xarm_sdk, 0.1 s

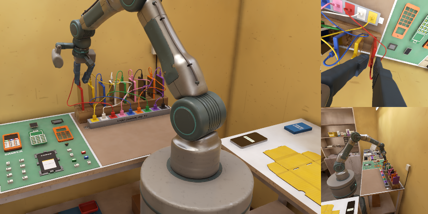R 562 414 189, 24 17 -96, -36 93 7, 16. Base. Camera -764 212 622, 91 -11 -39, -11 -99 3
arm.set_servo_cartesian([562.4, 414.1, 188.8, 175.8, 16.4, -159.8])
arm.set_gripper_position(151)
base.move(0.0, 0.0, 0.0)

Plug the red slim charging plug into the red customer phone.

arm.set_servo_cartesian([568.7, 414.9, 180.9, 175.3, 14.8, -160.4])
base.move(-0.2, 0.1, 0.0)
